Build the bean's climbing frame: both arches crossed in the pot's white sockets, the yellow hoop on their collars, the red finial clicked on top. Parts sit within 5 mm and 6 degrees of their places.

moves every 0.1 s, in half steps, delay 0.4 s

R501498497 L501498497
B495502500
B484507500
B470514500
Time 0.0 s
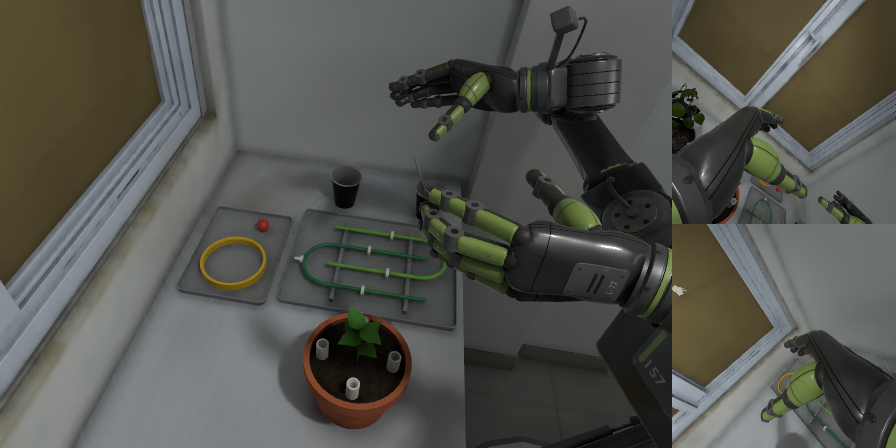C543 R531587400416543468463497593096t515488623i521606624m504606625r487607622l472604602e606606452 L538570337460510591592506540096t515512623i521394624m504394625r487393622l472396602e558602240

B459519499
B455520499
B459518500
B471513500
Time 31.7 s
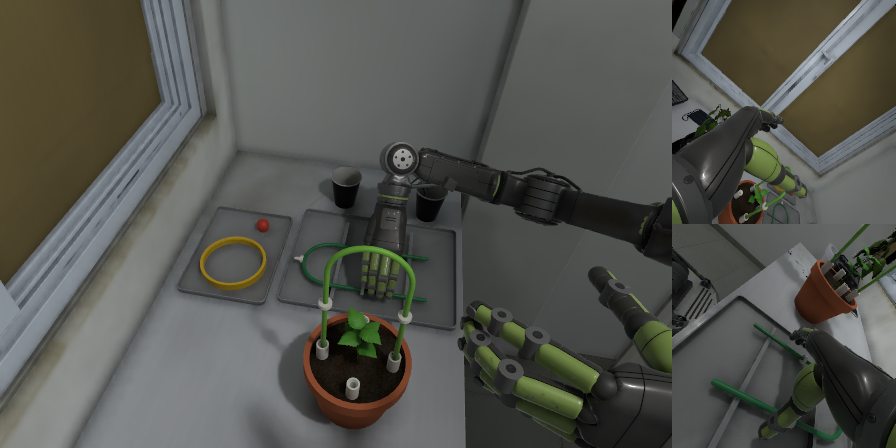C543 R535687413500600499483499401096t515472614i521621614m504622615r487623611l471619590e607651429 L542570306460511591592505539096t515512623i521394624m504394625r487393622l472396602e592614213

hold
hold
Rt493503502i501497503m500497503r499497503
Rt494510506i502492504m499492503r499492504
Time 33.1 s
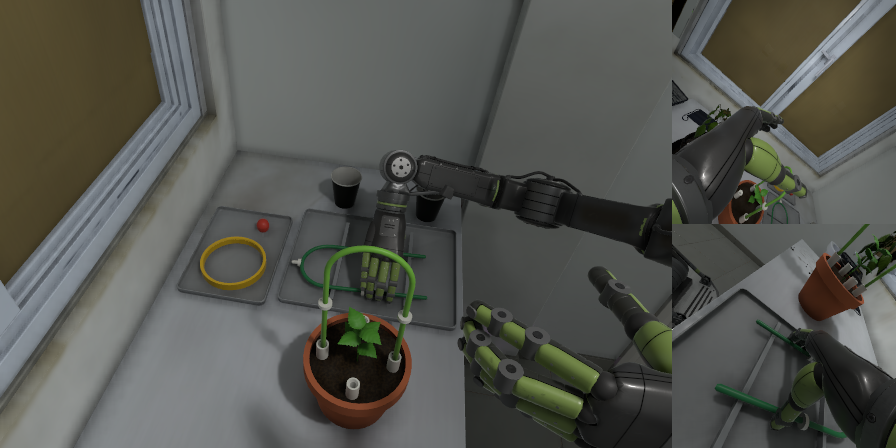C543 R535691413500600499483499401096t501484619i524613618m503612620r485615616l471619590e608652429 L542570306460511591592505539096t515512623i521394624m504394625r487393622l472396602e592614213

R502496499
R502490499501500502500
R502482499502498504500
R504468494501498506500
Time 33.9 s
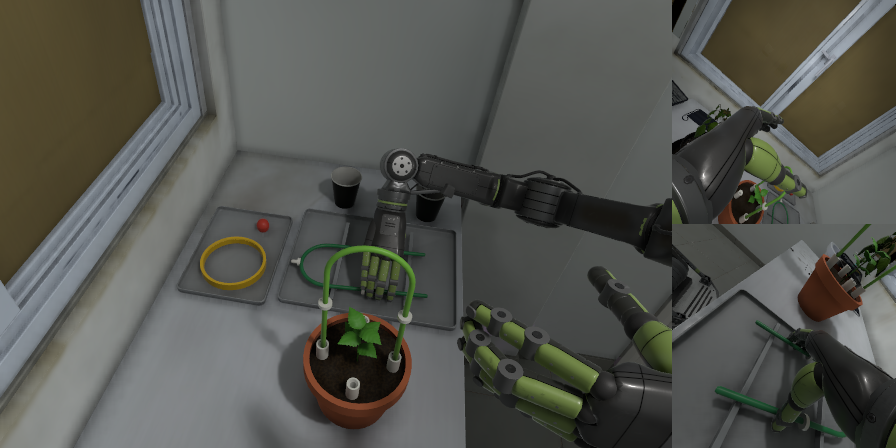C543 R535689413499600500484499401096t499483618i525612619m503611621r485614616l471619590e608652429 L541570306460511591592505539096t515512623i521394624m504394625r487393622l472396602e592614213

R517440460496494535500
R516440458496494535500
R516442458496494535500
R516442458496494537500
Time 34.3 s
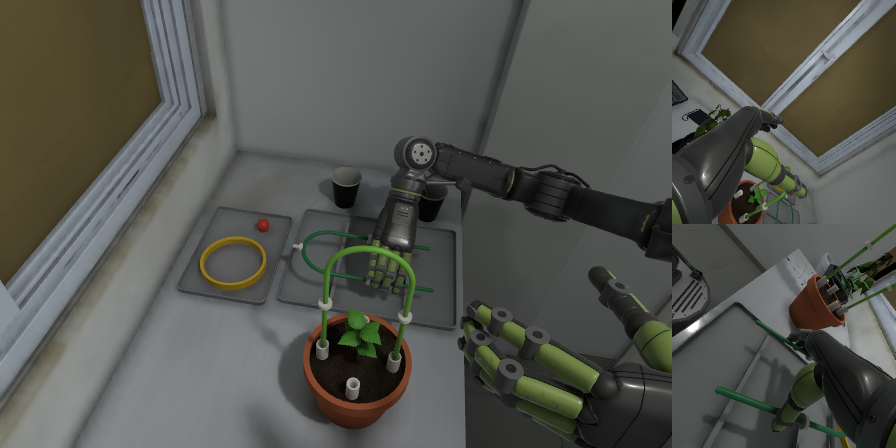C543 R536678409484599499486497401096t499483618i525612619m503611621r485614616l471619590e614650433 L542570306460511591592505539096t515512623i521394624m504394625r487393622l472396602e592614213

R516442458498494536500
R516442458498494536500
R515444459496494535500
R515442459496494535500
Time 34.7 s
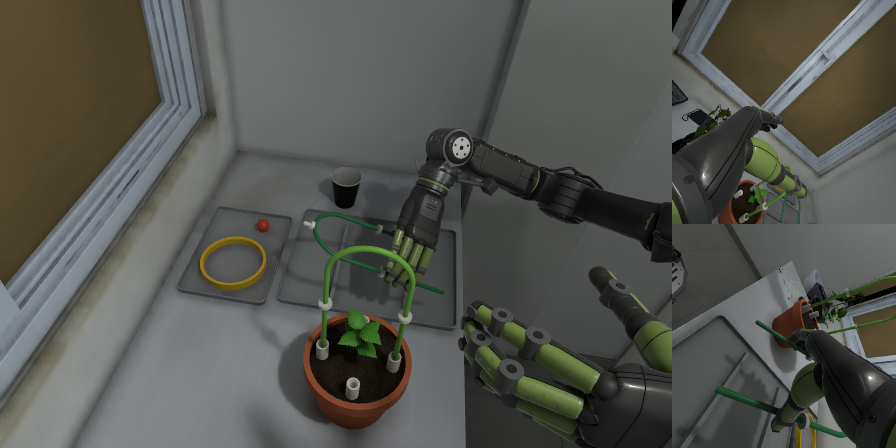C543 R538665400459591495492491401096t499483618i525612619m503611621r485614616l471619590e623654434 L542570306460511591592505539096t515512623i521394624m504394625r487393622l472396602e592614213

R515444459496494535500
R514446457496494537500
R511448456496494537500
R507456451496494537500
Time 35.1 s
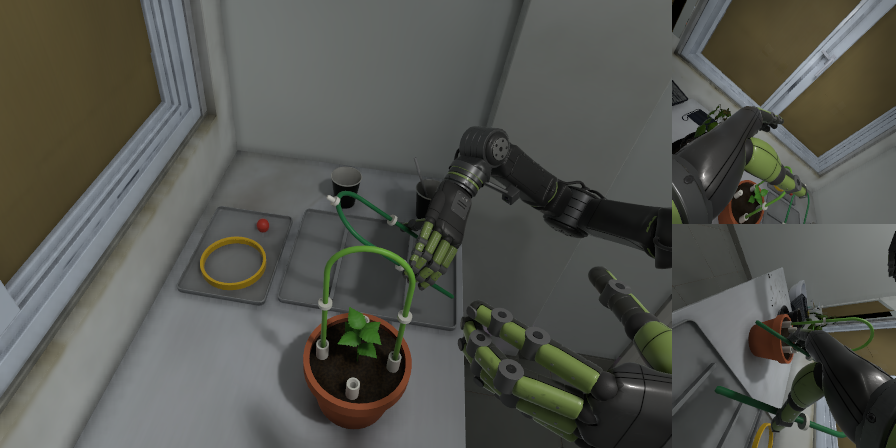C543 R540652391436576491499488401096t499483618i525612619m503611621r485614616l471619590e626660431 L542570306460511591592505539096t515512623i521394624m504394625r487393622l472396602e592614213

R502468445498494536500
R494484437498494536500
R487494431496494537500
R483500427496494537500
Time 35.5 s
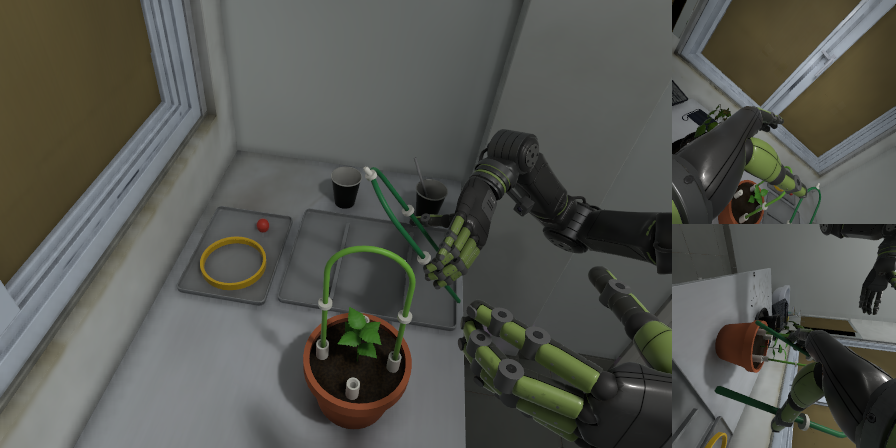C543 R542640382418556487507487401096t499483618i525612619m503611621r485614616l471619590e627666427 L542570306460511591592505539096t515512623i521394624m504394625r487393622l472396602e592614213

R482502425496494535500
R480502430497498534500
R476502436498502531500
R469500450499508522500
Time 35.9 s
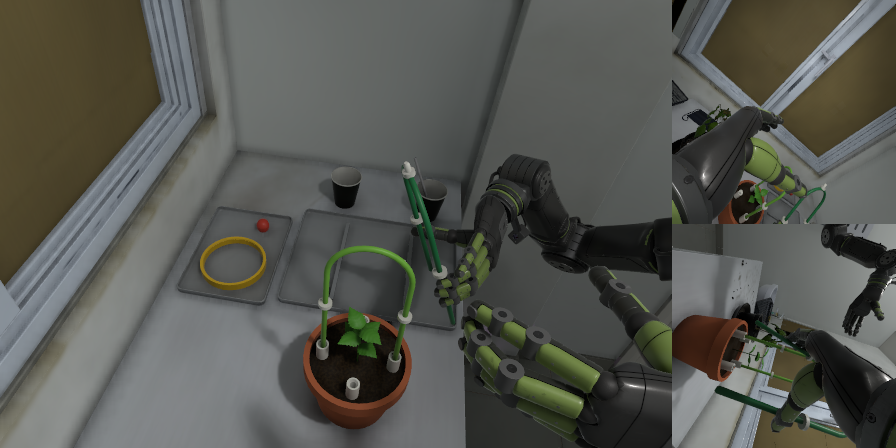C543 R541635370408534483513488402096t499483618i525612619m503611621r485614616l471619590e626674418 L542570306460511591592505539096t515512623i521394624m504394625r487393622l472396602e592614213

R461500465502516514500
R454498479501526506500
R449496489501532502500e462520423
R452496495502532499500
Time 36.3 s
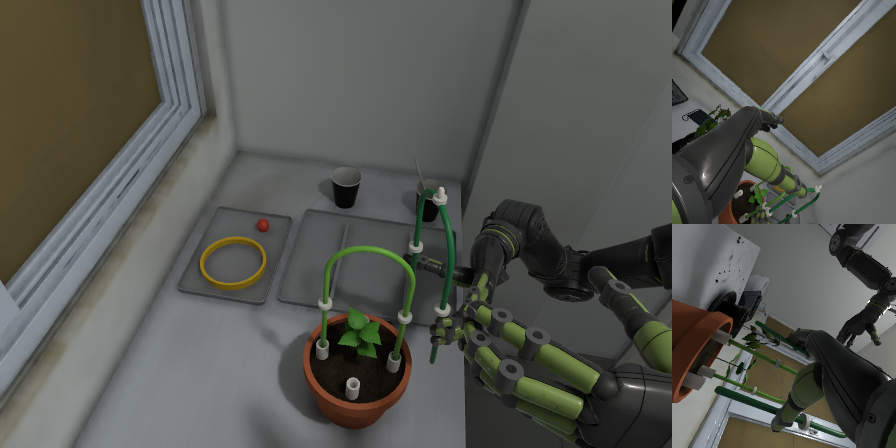C543 R535634355402509481518490402096t499483618i525612619m503611621r485614616l471619590e624683406 L542570306460511591592505539096t515512623i521394624m504394625r487393622l472396602e592614213

R457498497501528497500
R471498498499520498500
R484498498499512498500
R496496500
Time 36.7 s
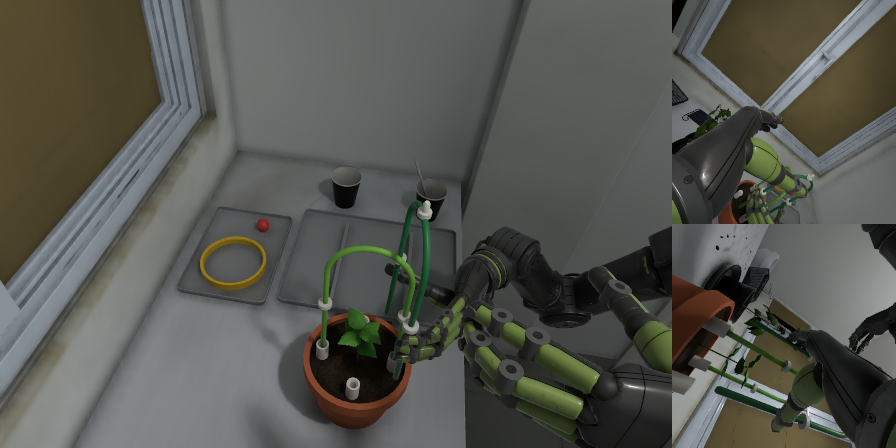C543 R525634348400499496504492400096t499483618i525612619m503611621r485614616l471619590e618687393 L542570306460511591592505539096t515512623i521394624m504394625r487393622l472396602e592614213

hold
R501498502
hold
hold
